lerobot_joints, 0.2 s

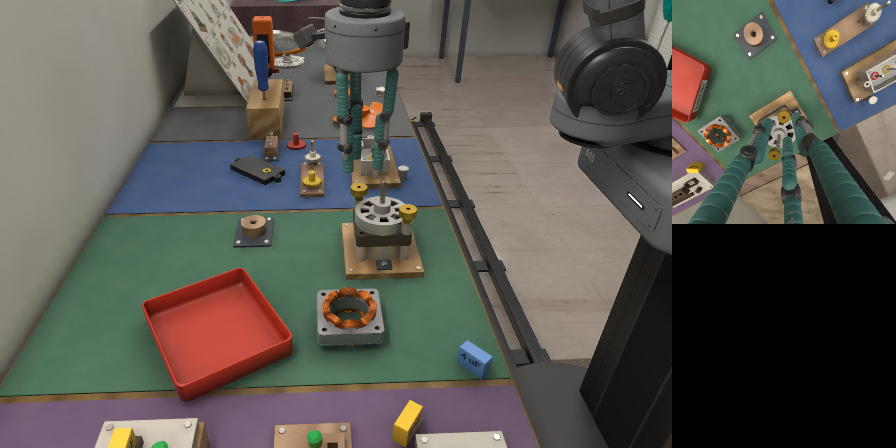R joints -17 28 11 115 -17 62 142, 506 -11 148, 1 0 -100, 19 -98 0, 35. Torso joints 703. Base. Camera 569 663 489, -3 -83 -56, -100 4 -1
{"j1.pos": -16.8, "j2.pos": 27.7, "j3.pos": 11.5, "j4.pos": 115.1, "j5.pos": -16.6, "j6.pos": 62.2, "j7.pos": 141.6, "grip.pos": 27, "t1.pos": 702.6, "forward.pos": 0.0, "left.pos": 0.0, "turn_left.pos": 0.0}

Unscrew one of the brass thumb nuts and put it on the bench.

{"j1.pos": -18.1, "j2.pos": 29.6, "j3.pos": 12.8, "j4.pos": 116.0, "j5.pos": -15.9, "j6.pos": 59.5, "j7.pos": 148.3, "grip.pos": 27, "t1.pos": 702.5, "forward.pos": 0.0, "left.pos": 0.0, "turn_left.pos": 0.0}
